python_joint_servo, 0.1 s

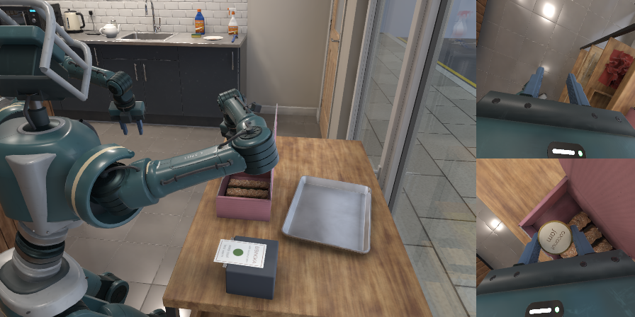R joints 115 51 -107 105 90 -77 -126, 518 -233 138, 35 0 -94, -1 -100 0, 55. L joints 125 41 -109 123 97 -91 -63, 399 179 149, 26 23 -94, 63 -77 -1, 44. Torso joints 331. Base. Camera -291 -811 662, 70 53 -48, 60 -80 0
right.servo_j([2.012, 0.884, -1.860, 1.825, 1.568, -1.341, -2.197])
right.gripper.move(0.055)
left.servo_j([2.186, 0.709, -1.894, 2.151, 1.698, -1.580, -1.103])
left.gripper.move(0.044)
torso.move(0.331)
base.move(0.000, 0.000, 0.000)

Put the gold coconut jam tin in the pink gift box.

right.servo_j([1.989, 0.803, -1.881, 1.740, 1.566, -1.297, -2.194])
right.gripper.move(0.049)
left.servo_j([2.188, 0.709, -1.892, 2.150, 1.702, -1.582, -1.105])
torso.move(0.330)
